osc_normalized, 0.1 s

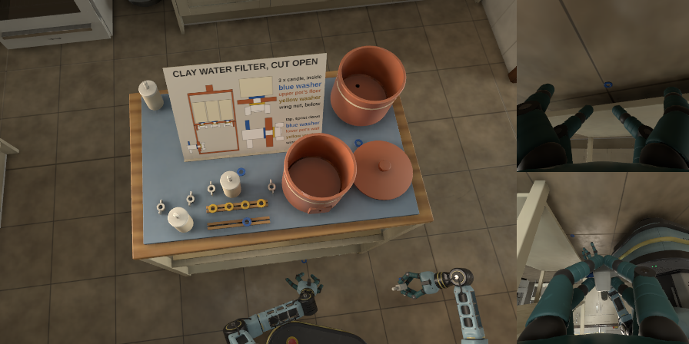R 433 -280 326, -25 65 -72, -94 -33 3, 0, tips 19 -6 131, 19 7 130, -19 18 131, -19 -18 131. L 404 87 103, 50 0 -87, 1 100 0, 112, tips 18 85 120, 19 -72 127, -19 -22 131, -19 22 131. Base. Camera 262 277 1941, 31 6 -95, 19 -98 0

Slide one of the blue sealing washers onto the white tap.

[0.000, 0.000, 0.000, 0.000, 0.000, 0.000, 1.00, 0.000, 0.000, 0.000, 0.000, 0.000, 0.000, 0.000, 0.000, 0.000, 0.000, 0.000, 0.000, 0.052, -0.001, -0.034, -0.008, 0.044, 0.075, -1.00, 0.000, 0.000, 0.000, 0.000, 0.000, 0.000, 0.000, 0.000, 0.000, 0.000, 0.000, 0.000, 0.000, 0.000, 0.000]
